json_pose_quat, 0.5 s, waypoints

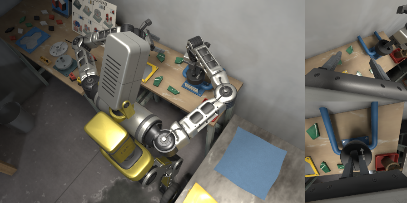R 482 -40 133, 0 0 -100, 15 -99 0, 17. L 464 179 222, 57 -37 -73, -55 -83 0, 85. Base. Camera -141 -501 1171, 29 43 -85, 65 -74 -15
{"right": {"position": [0.482, -0.040, 0.133], "rotation": [0.002, -0.997, -0.073, -0.001], "gripper": 0.017}, "left": {"position": [0.464, 0.179, 0.222], "rotation": [0.104, 0.891, -0.270, 0.351], "gripper": 0.085}, "base": [0.000, 0.000, 0.000]}

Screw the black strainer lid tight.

{"right": {"position": [0.483, -0.040, 0.132], "rotation": [0.001, -0.890, 0.456, 0.003], "gripper": 0.000}, "left": {"position": [0.465, 0.179, 0.221], "rotation": [0.106, 0.890, -0.273, 0.350]}}
